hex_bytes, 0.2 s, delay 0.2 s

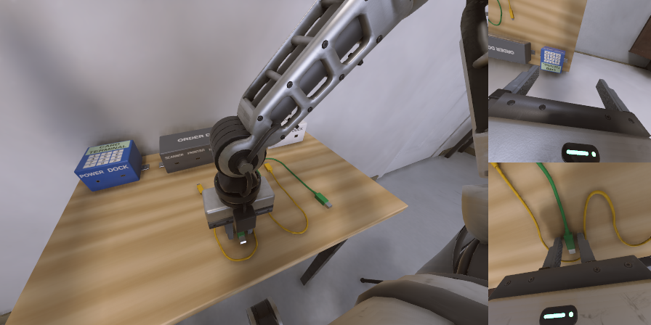R -10 325 169, 0 100 0, 95 0 30, 29. L -406 -17 245, 0 100 0, -93 0 -37, 110. Base. Head -22 40. Camera 337, 0 64 77, 100 0 0

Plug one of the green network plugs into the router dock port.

800800800800800800FF3800800800800800800000800800800800800
